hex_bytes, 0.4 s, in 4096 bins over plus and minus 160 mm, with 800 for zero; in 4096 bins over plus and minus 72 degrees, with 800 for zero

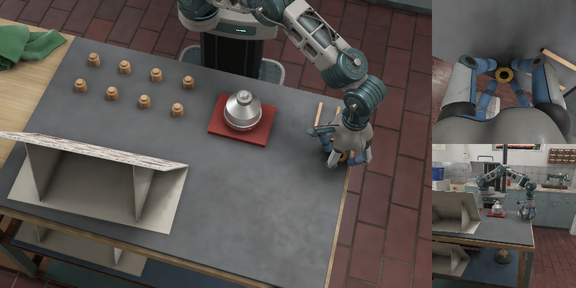R 325 1208 661, 0 100 0, 59 0 81, 48, tips 0 -34 157, 34 0 158, 0 34 158, -33 0 157. Base. Camera 1238, 0 87 50, 100 0 0

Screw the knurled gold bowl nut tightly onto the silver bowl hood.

8037FC801800800800D7F80089580074980080080075780089E800800800800800
